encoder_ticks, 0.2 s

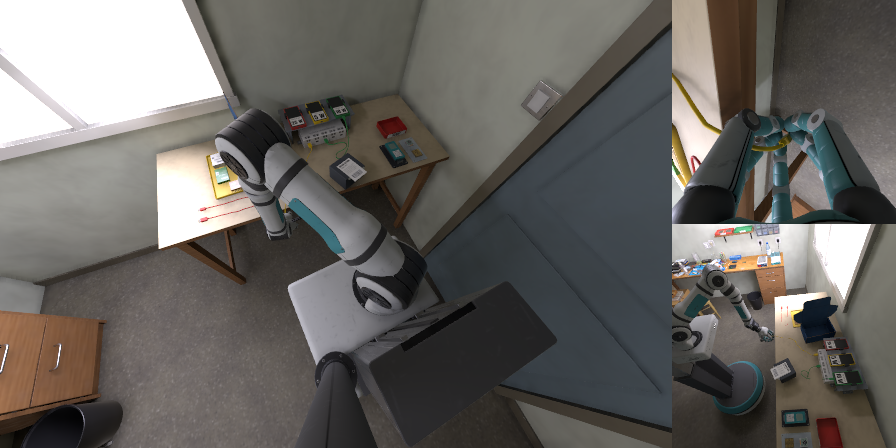R joints -29 54 122 -135 32 37, 526 153 797, 55 -12 -82, -46 78 -43, 13, tips 0 -12 144, 13 -4 143, 10 9 146, -14 10 146, -10 -3 143. Torso joints 766. Base. Camera 0 160 1692, 42 -21 -89, -44 -90 0
1715,2666,3437,516,2412,2468,13,0,-12,144,13,-4,143,10,9,146,-14,10,146,-10,-3,143,766,0,0,2048

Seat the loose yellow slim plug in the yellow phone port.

1713,2680,3434,496,2431,2487,0,0,-6,141,4,0,138,-3,1,137,-1,1,138,-1,0,138,766,0,0,2048
